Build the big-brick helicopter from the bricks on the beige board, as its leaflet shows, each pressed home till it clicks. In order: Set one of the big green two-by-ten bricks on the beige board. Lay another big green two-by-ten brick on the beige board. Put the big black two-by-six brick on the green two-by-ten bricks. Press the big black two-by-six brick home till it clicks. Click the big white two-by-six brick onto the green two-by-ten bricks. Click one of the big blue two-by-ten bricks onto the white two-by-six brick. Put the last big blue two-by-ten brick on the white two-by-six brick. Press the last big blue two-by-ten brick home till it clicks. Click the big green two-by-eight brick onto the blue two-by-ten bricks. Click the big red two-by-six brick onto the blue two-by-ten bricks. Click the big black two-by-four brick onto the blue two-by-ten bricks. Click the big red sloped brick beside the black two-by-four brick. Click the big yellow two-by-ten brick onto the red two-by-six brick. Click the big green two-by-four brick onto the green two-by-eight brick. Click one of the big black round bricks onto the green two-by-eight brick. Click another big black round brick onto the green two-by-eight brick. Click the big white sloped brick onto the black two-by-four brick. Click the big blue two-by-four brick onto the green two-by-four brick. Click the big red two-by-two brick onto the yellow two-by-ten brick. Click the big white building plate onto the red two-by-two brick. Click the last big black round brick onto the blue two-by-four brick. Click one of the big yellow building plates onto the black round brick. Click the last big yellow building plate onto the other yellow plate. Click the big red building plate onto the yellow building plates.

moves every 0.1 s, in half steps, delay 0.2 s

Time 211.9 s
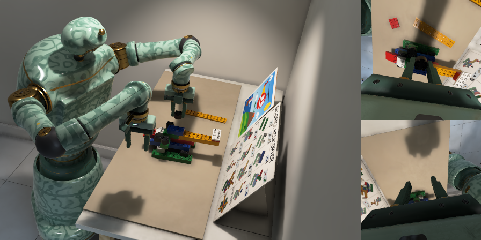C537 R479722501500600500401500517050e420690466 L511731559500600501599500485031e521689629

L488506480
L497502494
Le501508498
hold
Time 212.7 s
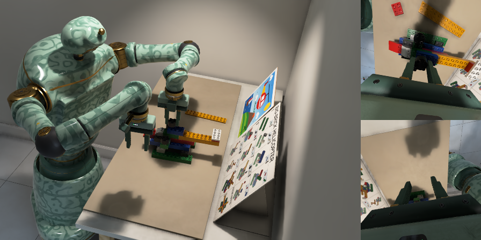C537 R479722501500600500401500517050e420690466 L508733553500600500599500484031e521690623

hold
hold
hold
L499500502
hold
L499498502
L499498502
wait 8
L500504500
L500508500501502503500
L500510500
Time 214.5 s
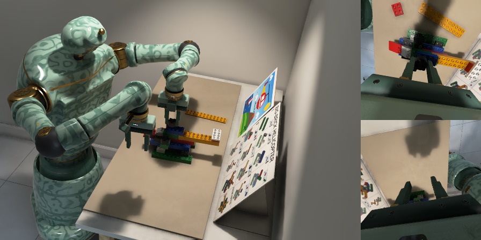C537 R479722501500600500401500517050e420690466 L508733553500600500599500484031e521690623

L499508502500500500500
L497506501
L499504502
L500506500
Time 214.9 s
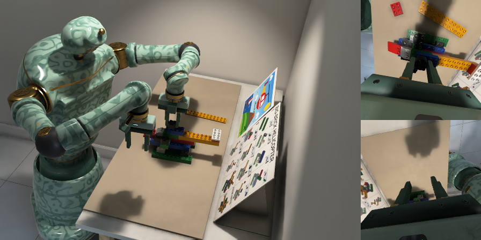C537 R479722501500600500401500517050e420690466 L508735553499600500599501483031e521692623

L500510500
L499514502
L499518502502500501500
hold
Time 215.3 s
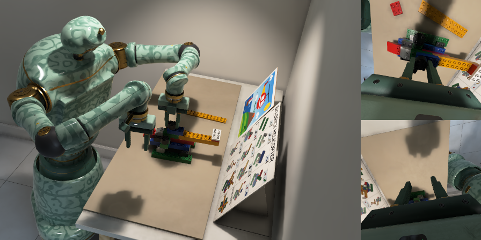C537 R479722501500600500401500517050e420690466 L508736553500600500599500483031e522692623

L499514502
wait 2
L499506502
L499502502500500500510
L499500502
hold
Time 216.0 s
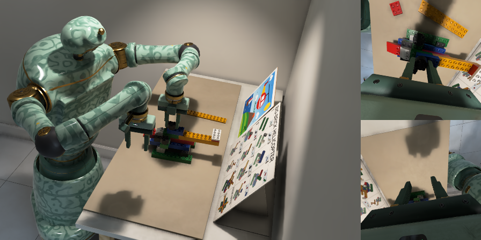C537 R479722501500600500401500517050e420690466 L508737553500600500599500483033e522692623

hold
hold
hold
L498486499
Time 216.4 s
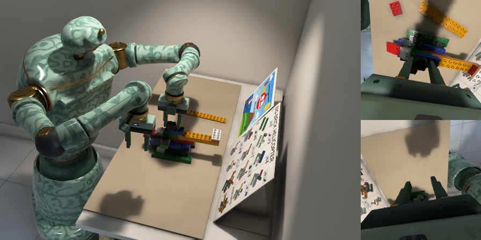C537 R479722501500600500401500517050e420690466 L508737553500600500599500483041e522692623

L500474500
L501462503500498500500
L502456508500492500503
L512460520500472500500
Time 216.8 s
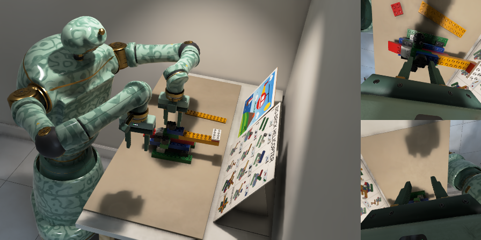C537 R479722501500600500401500517050e420690466 L508732553499600500599501484041e521689623

L525472534500450500500
L536492547500432500500
L540514556500418500500e500500562
L543540560500412500500
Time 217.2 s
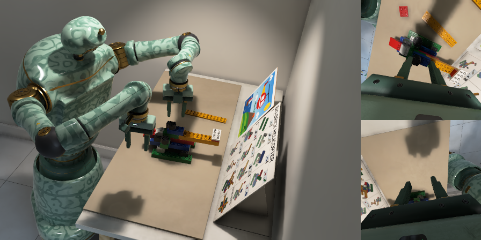C537 R479722501500600500401500517050e420690466 L513726560499600500598501519044e520682631

L544560561501412498500
L544570558501416498500
L537576552500424500500
L526574539500444500500
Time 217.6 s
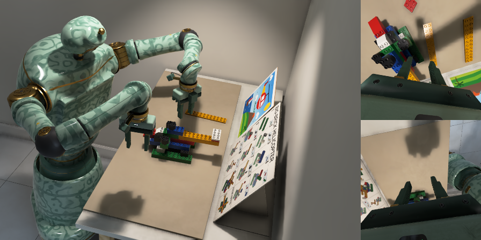C537 R479722501500600500401500517050e420690466 L523738573500600500565500576044e520687645

L516568525500466500500
L508552511500484500500
L503534504
L499516502
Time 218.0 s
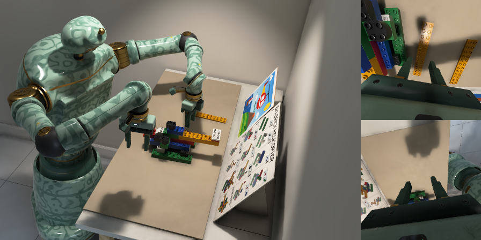C537 R479722501500600500401500517050e420690466 L527753579499600500539500592044e520694651

hold
L498498499
hold
hold
hold
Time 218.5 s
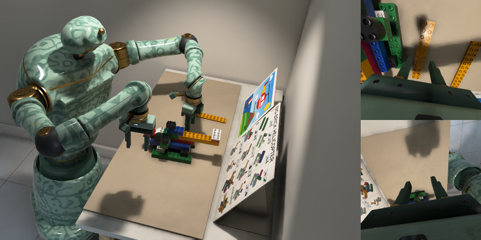C537 R479722501500600500401500517050e420690466 L527755579500600500540500592044e520695651

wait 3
L500508500
L502518501498498499500
L502528501
L499532502
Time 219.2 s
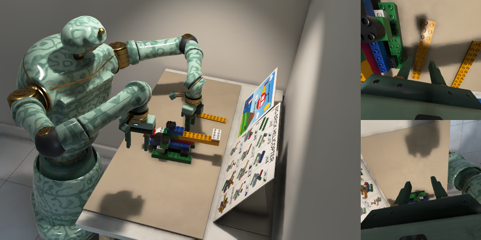C537 R479722501500600500401500517050e420690466 L528757579500600500539500592044e520696651

L498532499
L500530500
L499522502
L499514502
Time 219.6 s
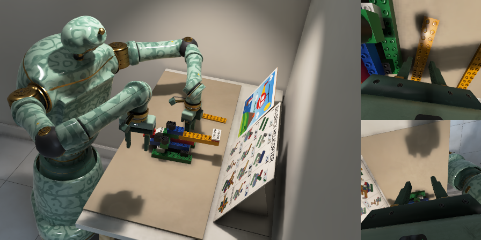C537 R479722501500600500401500517050e420690466 L528765579500600500539500592044e521700650

hold
hold
L498498499500500500460
L500498500500500500460
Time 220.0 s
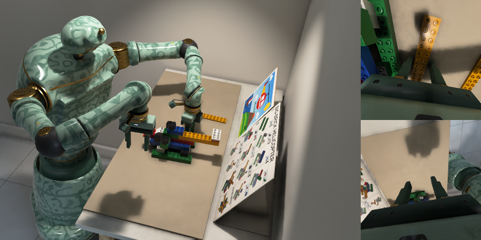C537 R479722501500600500401500517050e420690466 L528767579500600500539500592044e521701650

L499500502500500500469
hold
hold
hold
L500480500
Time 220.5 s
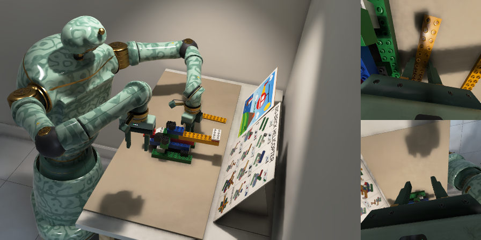C537 R479722501500600500401500517050e420690466 L528767579500600500539500592031e521701650

L498456499
L494428494501498498500
L489408487501496498500
L479394475500494500500
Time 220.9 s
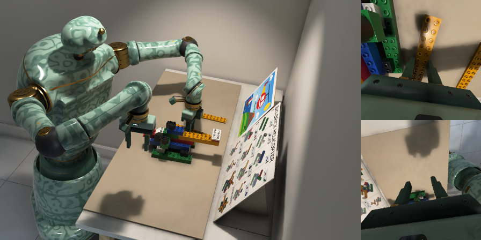C537 R479722501500600500401500517050e420690466 L528758578501600499538500592031e520696650

L472388464502490501500
L461398451502488501500
L453416440500486500500
L450446436500484500500
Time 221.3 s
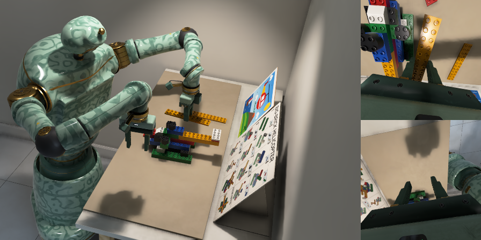C537 R479722501500600500401500517050e420690466 L522735571500600500532500595031e519681643

L451472439499482502500
L460490448499486502500
L467498459498490499500
L477506471498492499500
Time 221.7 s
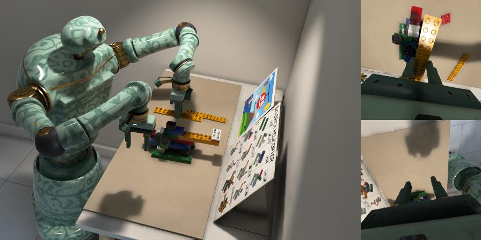C537 R479722501500600500401500517050e420690466 L512727557500600501520499598031e516673629

L486512483
L492510493
hold
hold
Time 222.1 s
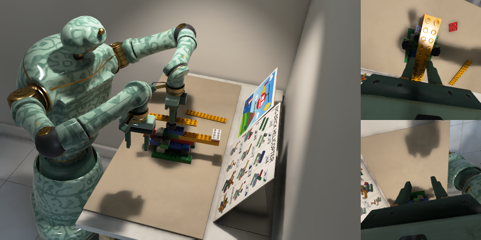C537 R479722501500600500401500517050e420690466 L508729553500600500517500599031e516672625

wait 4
L500506500500498500500
L501512498
L500512500
L499508502
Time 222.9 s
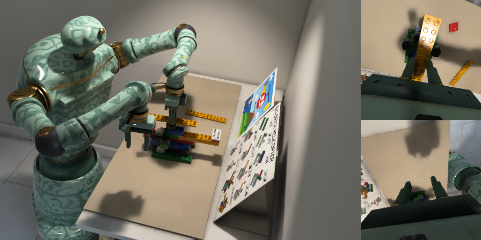C537 R479722501500600500401500517050e420690466 L508730553500600500516500599031e516673625

L499504502
L498502499
L498502499
L499502502
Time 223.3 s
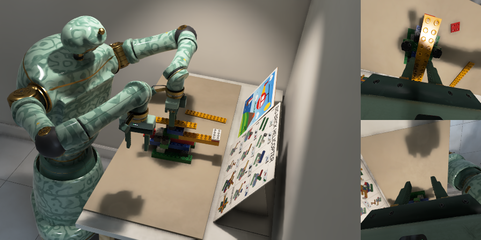C537 R479722501500600500401500517050e420690466 L508732553500600500516500599031e516674624

L499506502
L499512502
L499516502502500501500
L499518502
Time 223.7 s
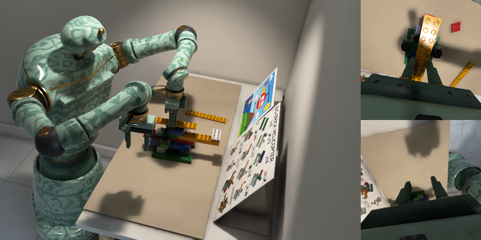C537 R479722501500600500401500517050e420690466 L508732553501600500516500599031e516674625

L499516502
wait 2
L499508502
L499502502500500500510
L499500502
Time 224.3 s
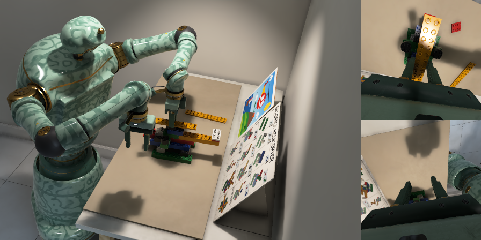C537 R479722501500600500401500517050e420690466 L508733553500600500516500599031e516674624

hold
hold
hold
hold
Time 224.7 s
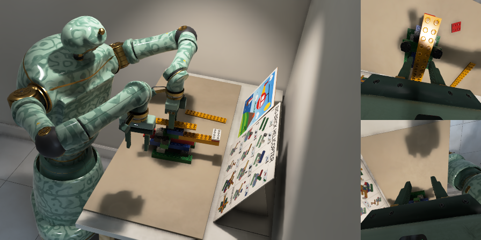C537 R479722501500600500401500517050e420690466 L508733553500600500516500599041e516674625

L498488499
L499476502
L507464513
L517460527500502500500
L531468551
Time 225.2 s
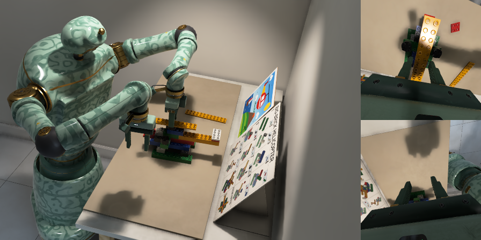C537 R479722501500600500401500517050e420690466 L509730553500600500516500599041e515672626

L545480572500504500489
L555490587502506501500
L560500594502506501500
L561514597500506500500
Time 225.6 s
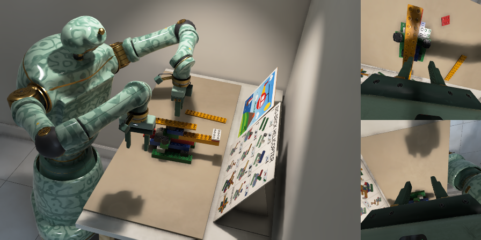C537 R479722501500600500401500517050e420690466 L517724566500600499519501598030e516673641

L563530598501506498500
L563550598503504499500
L561566597503506499500
L562576595
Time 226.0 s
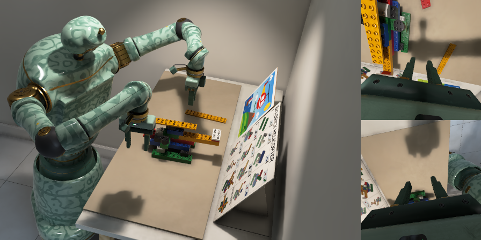C537 R479722501500600500401500517050e420690466 L530728587500600499523501597030e514683660

L559580592500504500500
L548576579500506500500
L537568561
L522552535
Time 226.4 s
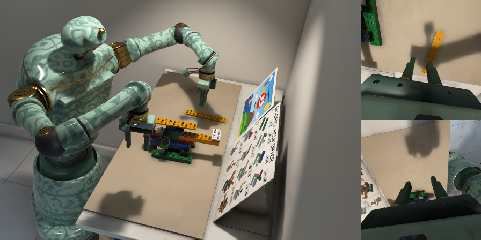C537 R479722501500600500401500517050e420690466 L543745607499600499526501596030e511695673

L510534515
L502516505
L499504502501500498500
hold
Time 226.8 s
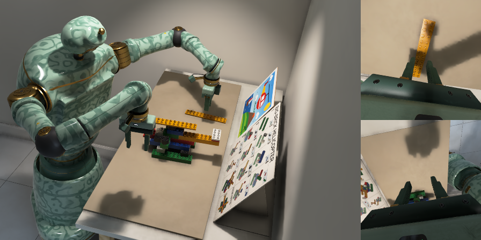C537 R479722501500600500401500517050e420690466 L548755614500600499527501596030e509699676

hold
hold
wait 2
L498506499
L498516499
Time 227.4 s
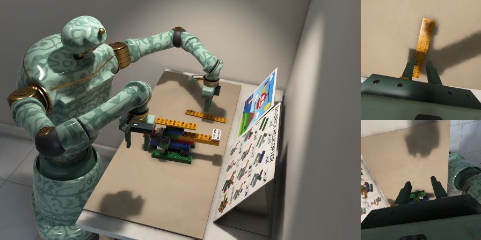C537 R479722501500600500401500517050e420690466 L548755614500600500528500596030e509699676

L497524501
L497530501
L497530501
L498526499
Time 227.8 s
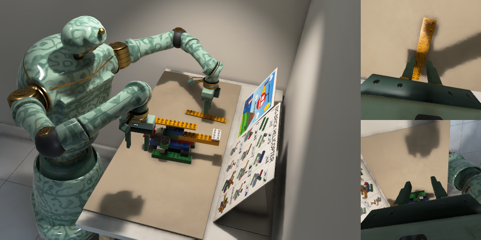C537 R479722501500600500401500517050e420690466 L547759614500600500527500596030e510700676

L498518499
L500512500
hold
hold
